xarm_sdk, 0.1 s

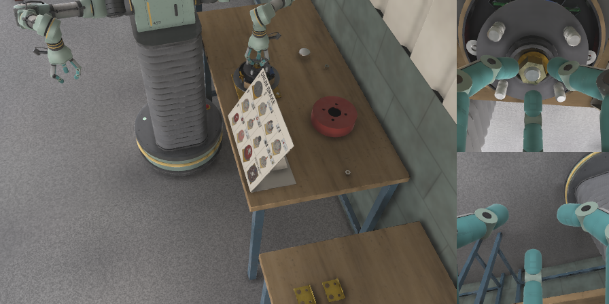R 380 -450 271, 0 0 -100, -64 77 0, 50, tips 0 -33 147, 29 16 147, -29 17 147. L 370 364 162, 0 0 -100, 84 55 0, 30, tips 0 23 147, 20 -12 146, -20 -11 146. Base. Camera 1843 -153 1518, -59 15 -80, 25 97 0
right.set_servo_cartesian([379.7, -449.9, 271.4, -179.9, 0.0, -140.0])
right.set_gripper_position(298)
right.move_thumb(0.0, -32.8, 146.7)
right.move_index(28.6, 16.4, 146.8)
right.move_middle(-28.5, 16.8, 146.9)
left.set_servo_cartesian([369.9, 363.5, 162.0, 179.9, -0.3, 123.2])
left.set_gripper_position(182)
left.move_thumb(0.0, 23.3, 146.7)
left.move_index(19.8, -11.7, 146.4)
left.move_middle(-20.4, -11.5, 146.5)
base.move(0.0, 0.0, 0.0)

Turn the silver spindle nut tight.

right.set_servo_cartesian([379.6, -450.0, 271.5, -179.8, -0.1, -140.0])
right.set_gripper_position(300)
right.move_thumb(0.0, -32.6, 146.7)
right.move_index(28.3, 16.8, 146.9)
right.move_middle(-28.0, 16.8, 146.9)
left.set_servo_cartesian([370.0, 363.1, 161.9, 179.9, -0.3, 158.7])
left.set_gripper_position(184)
left.move_thumb(0.0, 22.7, 147.0)
left.move_index(19.2, -12.1, 146.7)
left.move_middle(-20.6, -11.7, 146.6)
base.move(0.1, 0.0, 0.0)
